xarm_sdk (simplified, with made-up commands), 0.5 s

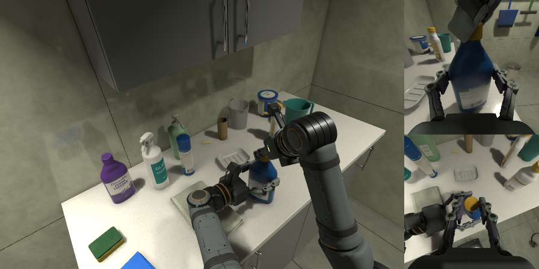R 606 -222 193, 60 -24 -77, -37 -93 0, 32. L 609 -230 107, -6 -99 -9, -100 6 0, 81. Camera 306 169 631, 68 -43 -60, -58 -81 -8
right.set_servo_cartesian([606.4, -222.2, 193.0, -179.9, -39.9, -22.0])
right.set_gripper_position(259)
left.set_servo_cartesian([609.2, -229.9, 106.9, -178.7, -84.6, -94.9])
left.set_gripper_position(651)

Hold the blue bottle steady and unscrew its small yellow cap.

right.set_servo_cartesian([605.0, -222.4, 193.8, -179.9, -39.8, -18.8])
right.set_gripper_position(0)
left.set_servo_cartesian([608.9, -229.4, 106.6, -180.0, -84.5, -93.7])
left.set_gripper_position(577)
